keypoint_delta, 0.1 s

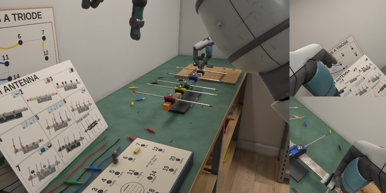R 312 365 1398, 0 100 -1, -97 0 26, 0, tips 18 53 149, 25 67 152, 9 54 89. L -71 45 606, -34 91 25, 72 42 -54, 119, tips 21 14 152, 30 -130 154, 6 -130 154. Base. Camera 498, 0 37 93, 100 0 0

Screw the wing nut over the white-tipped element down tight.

R501501499497500497502500508t505506498i502491497m500500496 L500500500t500500500 B500500500
